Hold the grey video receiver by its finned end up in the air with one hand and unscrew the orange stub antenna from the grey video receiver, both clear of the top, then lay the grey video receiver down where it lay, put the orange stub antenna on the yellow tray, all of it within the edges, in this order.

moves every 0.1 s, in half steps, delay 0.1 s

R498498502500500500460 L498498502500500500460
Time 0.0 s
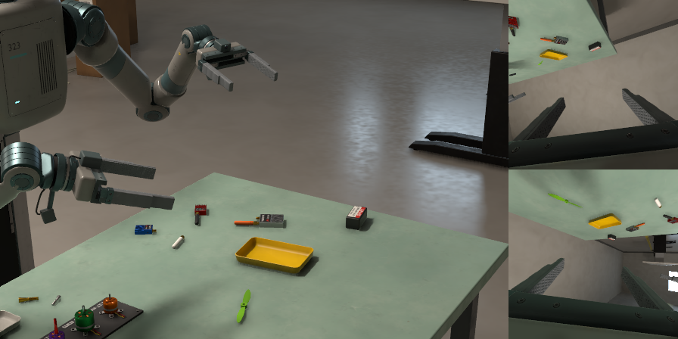C521 R452655629589530535465494593128e323681619 L496643774557524422581498559128e417686873

R500500502510502504460 L504508490500500500460
R504502503523504510460 L513524472500500500460
R506504503534508515460 L524538453502500498489
R508504503542508519460 L528548440505500497500
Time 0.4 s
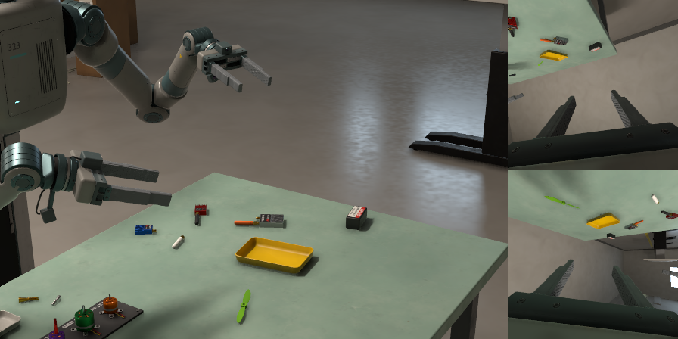C521 R453655629588530536466486593071e323681619 L497645771557524422581498559079e418687872

R508504503543510521483 L526548439514502490500
R507504505543510521500 L521542447525502482500
R507504505543510521500 L517534456534504477500
R507504505543510521500 L512530461541506474500
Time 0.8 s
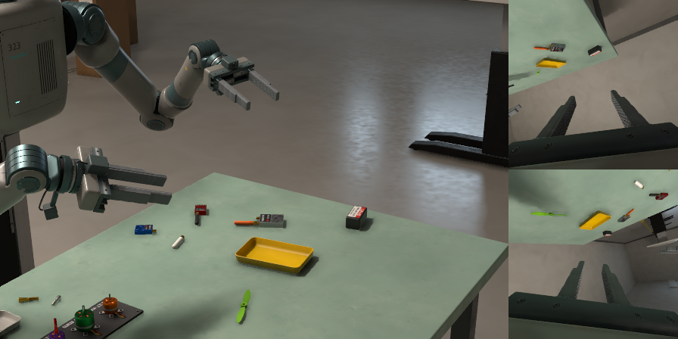C521 R454656629586532539475460588040e326680619 L502653761558527424581487557079e422690864

R508504503543510523500 L512528463541506474500
R508506503543510523500 L510528463542508476500
R508506503543510523500 L510526463542508476500
R507506505543512523500 L508524461542510476500
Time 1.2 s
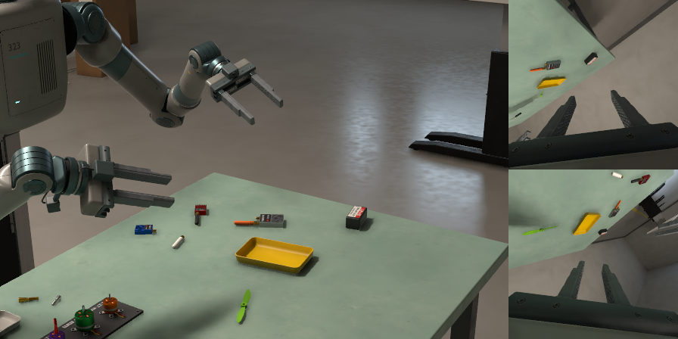C521 R456657630584533542486437576040e329680619 L504658755560536429579463548079e430687862

R507504505543512525500 L506524460542510476500
R507504505543512525500e524500502 L506524460542512478500
R508504503543510525500 L506522460542512478500
R507506505541510525500 L504522460542514478500
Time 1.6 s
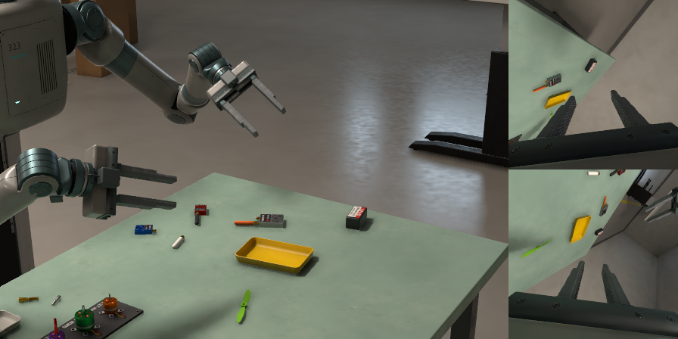C521 R457658630583534545501419559040e331680619 L506663748562545435575443532079e440683857

R508504503541512525500 L503520458544514481500
R508504503541512525500 L501520458544516481500
R508504503540512527500 L499518457543516483500
R508506503540512527500 L498518459543518483500
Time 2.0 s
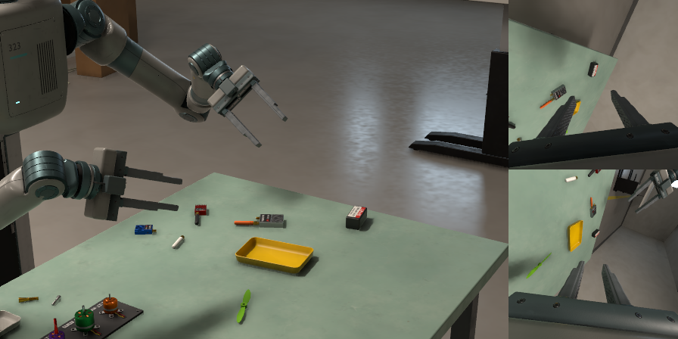C521 R459659631580535548517409538040e334680619 L506667741562553442570429510079e450679850

R507504505540512527500 L498516459543518485500
R507504505540512527500 L497516457543518485500
R507504505538512526500 L495516457543520485500
R507506505538512528500 L495516457543520486500
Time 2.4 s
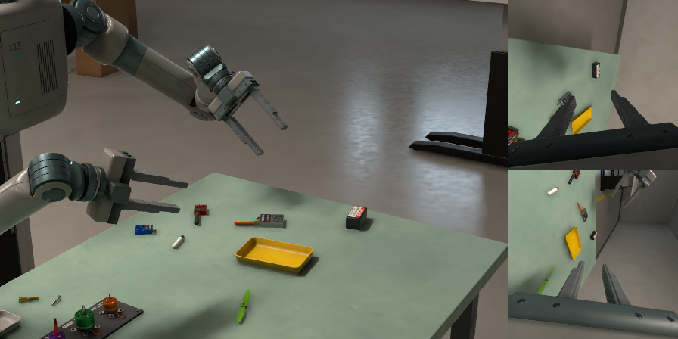C521 R461660631578536551533407514040e337679618 L507670734562560450563423485079e459675840

R507504505538512528500 L494514459541522486500
R508504503538512528500e524496502 L492516458540522488500
R507504505538512528500 L490516458542522490500
R507504505538512528500 L490518458542524490500
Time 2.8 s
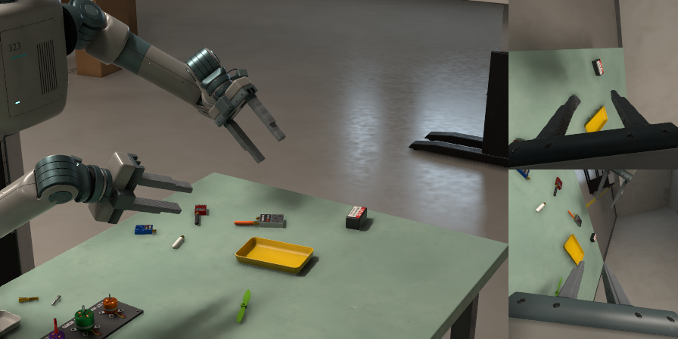C521 R462662632576537554548413492040e339677618 L506673727561567458553426460079e466671830

R507504505538512530500 L490518458542524490500e544446442
R508504503538514530500 L490520460542526492500e550426451
R507504505538514530500 L490520462542526492500e548420451
R507504505536514530500 L489524466541526494500e544420450
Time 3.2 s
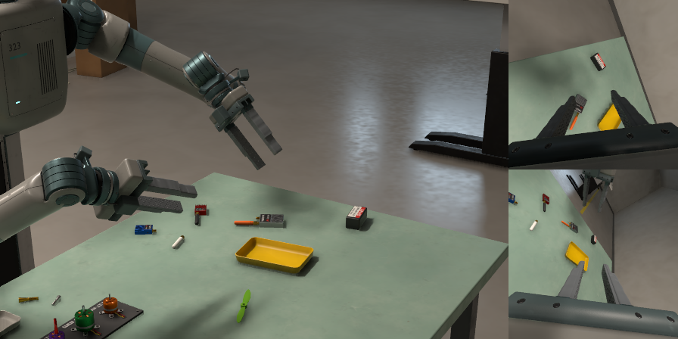C521 R464663632573538557562429467040e343676618 L504677718559574468541438433079e476660818

R507504505536514530500 L491526466541526494500e537430447
R507504505535512532500 L491530468541526496500e534428449
R507504505535512532500 L492534472541528498500e527438447
R507504505535514532500 L494536475539528498500e518454450
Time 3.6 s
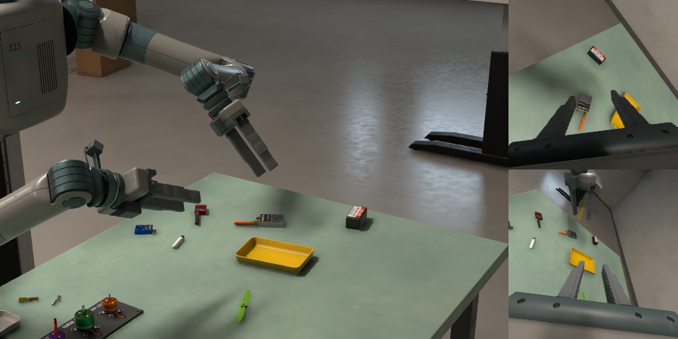C521 R465664633571539559570447452040e345676618 L503681713558578476529453417079e480651811

R507506505535514532500 L497540481538528500500
R507504505535514532500 L497542483538530500500
R509504506535514532500 L498544488538530502500
R509504506533514534500 L499546492538530502500
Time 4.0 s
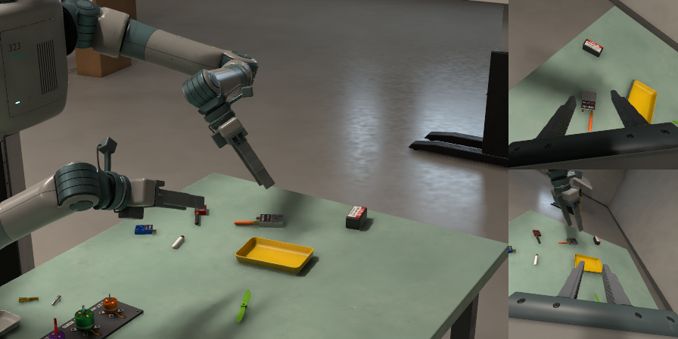C521 R467665633568540562573475436040e348674617 L503689709554583486512476404079e483644801

R508504503533514534500 L503548496538530504500
R508504503533514534500 L504548501538530504500
R505502505526512526500 L504538503530524505500
R503502505516508517500
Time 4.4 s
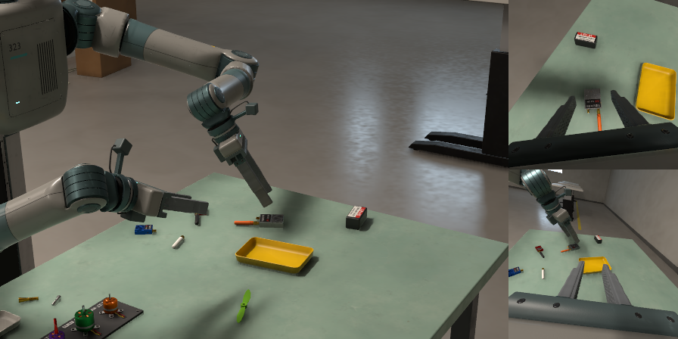C521 R468666634566540564570499429040e350673617 L504696709551586494498495400079e483642797

hold
L498500502502502500500
hold
hold
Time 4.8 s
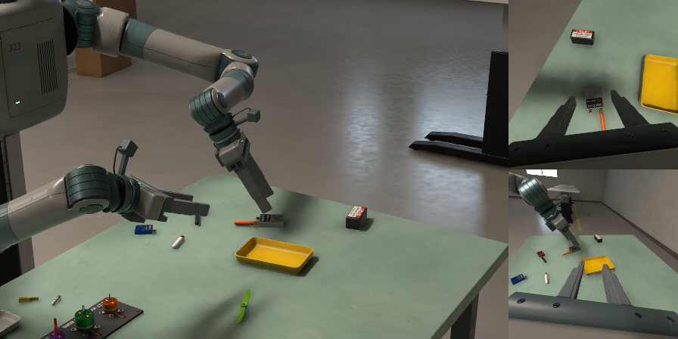C521 R468666634565541564568506427040e351672617 L504698709550587497494500400079e483642795

L500498502
hold
R497496504 L499496504
R497494504
hold
R497496504
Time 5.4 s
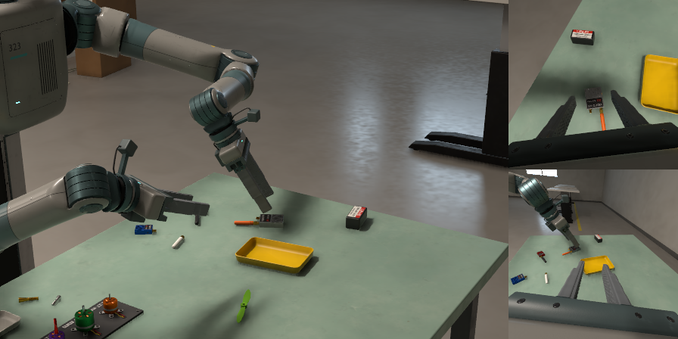C521 R468666634565541564568506427040e350672617 L504698709550587497494500400079e483641795

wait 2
L500500502
L510516502
L520534501
L526546502
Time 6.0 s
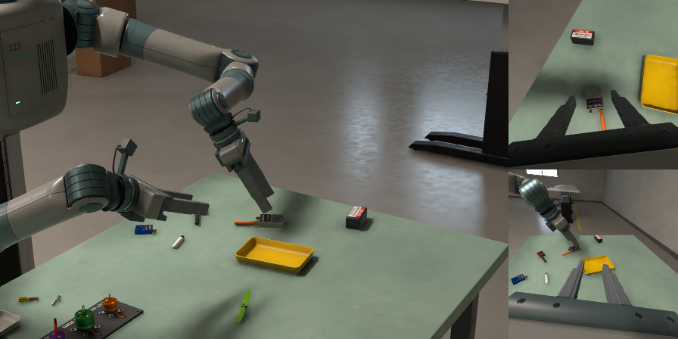C521 R468666634565541564568506427040e350672617 L504699709550587497494500400079e483642795

L526546502
L524540502
L518532501
L510518500
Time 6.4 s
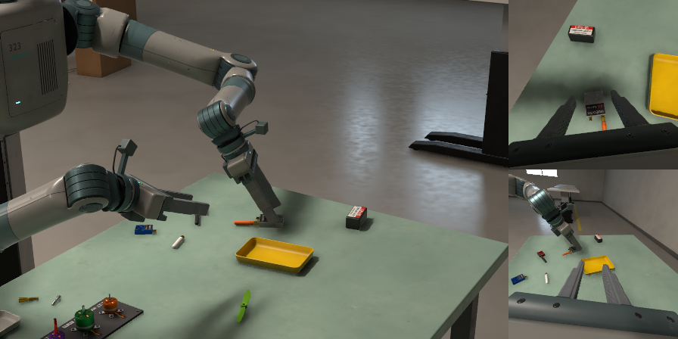C521 R468666634565541564568506427040e350672617 L509707709550587497494500400079e482644796

L504508501
hold
L500500502500500500460
L500498502500500500460
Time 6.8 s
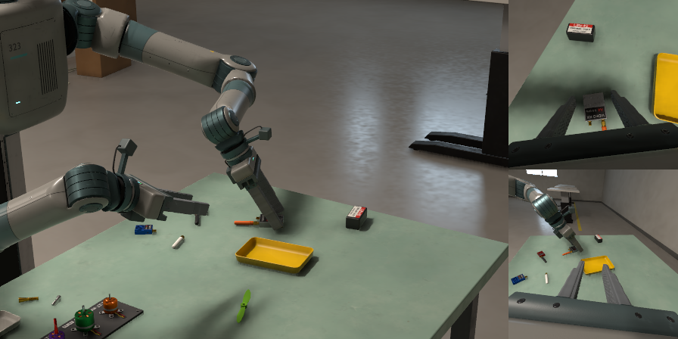C521 R468666634565541564568506427040e350672617 L510709709550587497494500400079e482646796

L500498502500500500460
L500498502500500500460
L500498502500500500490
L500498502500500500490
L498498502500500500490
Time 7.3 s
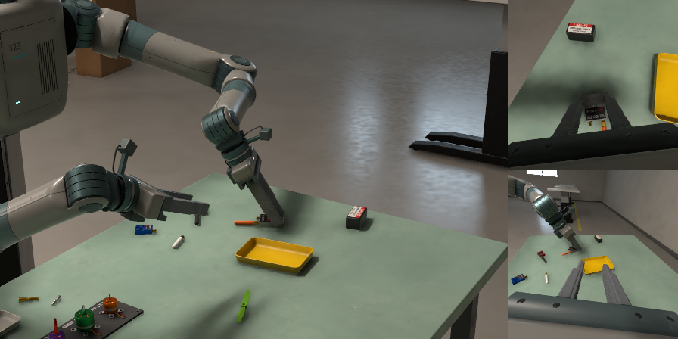C521 R468666634565541564568506427040e350672617 L510709709550587497494500400045e482645796

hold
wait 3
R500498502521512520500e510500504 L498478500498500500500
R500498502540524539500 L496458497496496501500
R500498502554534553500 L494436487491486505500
